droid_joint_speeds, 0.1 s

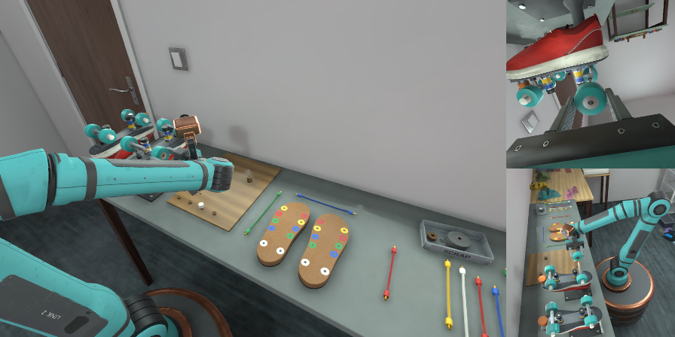R joints 25 -19 137 83 103 -120, 418 73 997, 16 99 0, -99 16 -1, 53. Camera -88 -463 1413, 74 33 -59, 37 -93 -5

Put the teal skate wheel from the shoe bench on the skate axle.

[-0.01, 0.00, 0.00, 0.01, -0.01, 0.00, 0.61]
